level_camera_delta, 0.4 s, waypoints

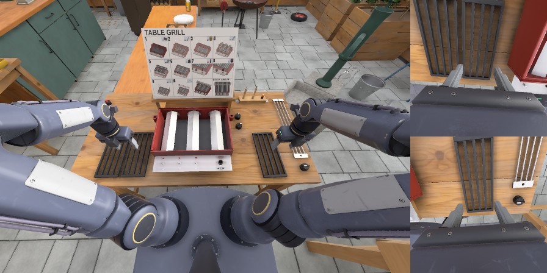R 328 540 289, 0 100 0, 100 0 5, 68. L -342 558 297, 0 100 1, 100 0 2, 68. Base. Camera 1504, 0 85 53, 100 0 0

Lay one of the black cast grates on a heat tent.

R500500500 L499585525500500500500 B500500500
